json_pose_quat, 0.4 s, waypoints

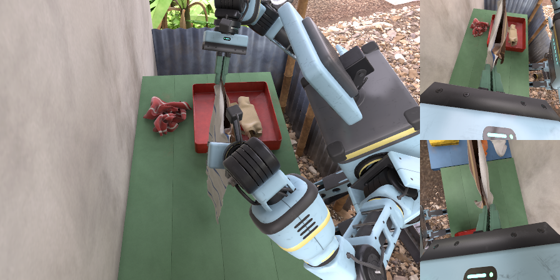R 512 -9 404, 16 54 -83, 98 0 18, 3. L 516 234 396, 10 -74 -66, -99 0 -16, 2. Base. Camera 583 736 974, -4 -68 -73, -100 6 0
{"right": {"position": [0.512, -0.009, 0.404], "rotation": [0.137, -0.659, -0.692, -0.262], "gripper": 0.003}, "left": {"position": [0.516, 0.234, 0.396], "rotation": [0.236, 0.621, -0.668, 0.336], "gripper": 0.002}, "base": [0.000, 0.000, 0.000]}

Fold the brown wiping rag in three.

{"right": {"position": [0.452, -0.020, 0.387], "rotation": [0.205, -0.667, -0.678, -0.232], "gripper": 0.001}, "left": {"position": [0.455, 0.227, 0.387], "rotation": [0.277, 0.637, -0.654, 0.300], "gripper": 0.003}}
